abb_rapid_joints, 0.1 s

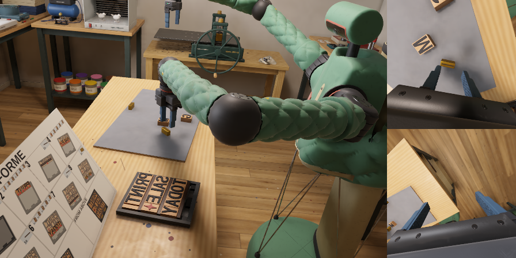R joints 123 52 -110 75 -72 101 -146, 858 -501 297, 0 0 -100, -22 -98 0, 110. L joints 109 48 -106 114 101 -83 -66, 702 187 70, 0 0 -100, -77 64 0, 50. Torso joints 527. Base. Camera 457 1271 652, 11 -87 -48, -98 -17 8
T_ROB_R: MoveAbsJ [123.2,51.8,-110.0,75.2,-72.5,101.3,-145.5], vmax, fine, tool0;
T_ROB_R: g_MoveTo 110.0;
T_ROB_L: MoveAbsJ [109.3,47.8,-106.1,114.4,100.6,-83.2,-65.7], vmax, fine, tool0;
T_ROB_L: g_MoveTo 49.6;
Set_torso [527.1];
Set_base [0.0,0.0,0.0];

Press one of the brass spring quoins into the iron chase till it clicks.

T_ROB_R: MoveAbsJ [123.3,51.8,-109.9,75.4,-72.5,101.3,-145.4], vmax, fine, tool0;
T_ROB_L: MoveAbsJ [108.2,46.9,-105.9,113.9,99.8,-82.3,-63.6], vmax, fine, tool0;
Set_base [0.0,-0.1,0.0];
